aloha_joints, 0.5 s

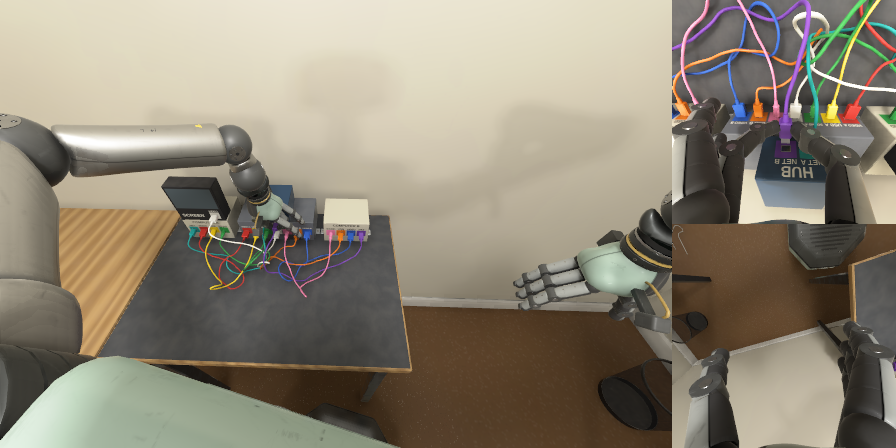R joints 144 58 -139 126 -74 20 59, 425 -330 275, 0 0 -100, 0 100 0, 126, tips 0 -75 145, 23 74 147, 0 74 147, -23 74 147. L joints 99 54 -114 100 -64 -6 53, 574 327 126, 20 0 -98, -14 99 -3, 9, tips 0 16 144, 23 -78 145, 0 -11 146, -23 -78 145. Torso joints 799. Base. Camera 132 20 702, 64 17 -75, 25 -97 0
[1.730, 0.937, -1.992, 1.741, -1.119, -0.105, 0.927, 0.07, 0.000, 0.016, 0.144, 0.023, -0.078, 0.145, 0.000, -0.011, 0.146, -0.023, -0.078, 0.145, 2.508, 1.007, -2.426, 2.191, -1.300, 0.356, 1.028, 1.00, 0.000, -0.075, 0.145, 0.023, 0.074, 0.147, 0.000, 0.074, 0.147, -0.023, 0.074, 0.147, 0.799, 0.000, 0.000, 0.000]

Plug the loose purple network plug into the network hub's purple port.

[1.749, 0.927, -2.022, 1.731, -1.100, -0.096, 0.929, 0.00, 0.000, 0.008, 0.141, 0.023, -0.077, 0.145, 0.000, 0.003, 0.140, -0.023, -0.077, 0.145, 2.509, 1.006, -2.425, 2.190, -1.301, 0.358, 1.028, 1.00, 0.000, -0.075, 0.145, 0.023, 0.074, 0.147, 0.000, 0.074, 0.147, -0.023, 0.074, 0.147, 0.799, 0.000, 0.000, 0.000]
